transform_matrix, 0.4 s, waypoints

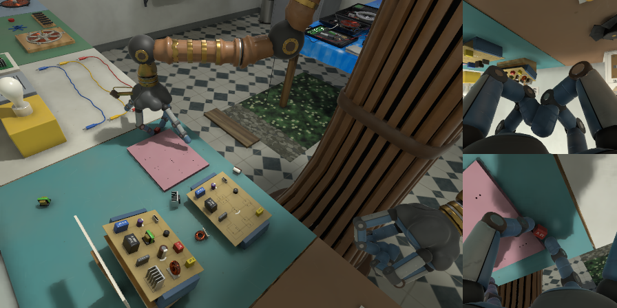R 544 -447 29, 0 0 -100, -92 -40 0, 31, tips 0 -25 179, 146 0 158, 0 25 179, -146 0 158. L 395 272 135, 73 -26 -63, -18 82 -54, 0, tips 0 5 97, 6 -5 109, 0 -13 126, -9 4 120. Base. Camera 753 308 652, -42 -57 -70, -84 54 6
right matrix: 0.401 -0.916 0.001 0.544 -0.916 -0.401 -0.003 -0.447 0.004 0.001 -1.000 0.029; gripper: 0.031; thumb: 0.000 -0.025 0.179; index: 0.146 0.000 0.158; middle: 0.000 0.025 0.179; ring: -0.146 0.000 0.158
left matrix: -0.660 -0.178 0.730 0.395 -0.510 0.820 -0.261 0.272 -0.552 -0.544 -0.632 0.135; gripper: 0.000; thumb: 0.000 0.005 0.097; index: 0.006 -0.005 0.109; middle: 0.000 -0.013 0.126; ring: -0.009 0.004 0.120
base: 0.000 0.000 0.000

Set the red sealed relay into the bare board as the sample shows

right matrix: 0.401 -0.916 0.001 0.545 -0.916 -0.401 -0.003 -0.447 0.003 0.000 -1.000 0.029; gripper: 0.015; thumb: 0.000 -0.017 0.179; index: 0.146 0.000 0.157; middle: 0.000 0.016 0.179
left matrix: -0.660 -0.179 0.730 0.395 -0.510 0.820 -0.261 0.272 -0.552 -0.544 -0.632 0.135; thumb: 0.000 0.009 0.163; index: 0.012 -0.002 0.027; middle: 0.000 -0.008 0.024; ring: -0.014 -0.002 0.023
